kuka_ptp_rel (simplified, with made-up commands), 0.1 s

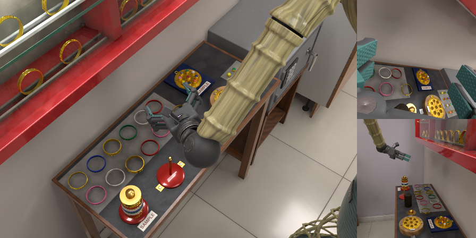R joints 143 -2 42 110 84 91 121, 737 -35 346, 63 -71 -31, -65 -70 29, 112. Torso joints 595. Base. Camera 480 608 1193, 20 -56 -80, -94 -34 0

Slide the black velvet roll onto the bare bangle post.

PTP_REL {A1 0.01, A2 0.92, A3 0.09, A4 1.27, A5 -1.18, A6 -1.28, A7 0.43}
GRIP(85.9)
